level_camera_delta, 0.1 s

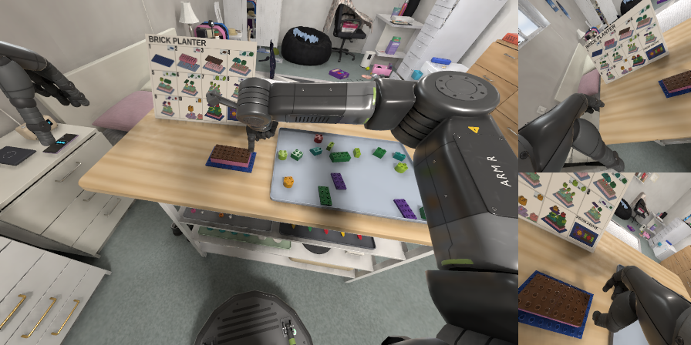R 0 369 429, -8 100 2, 31 1 95, 25, tips 15 19 124, 15 75 125, 6 43 74, -10 40 66, -22 40 59. L -336 185 270, 1 100 0, 20 0 -98, 96, tips 15 12 123, 21 -106 124, 4 -106 125, -13 -107 122, -28 -104 102. Base. Head -11 40. Camera 447, 3 77 64, 100 -4 0

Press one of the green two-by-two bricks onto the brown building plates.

R557499506498517497499t500500500i500500500m500500501r500500499l500500500 L500500500 B500500500 E501500
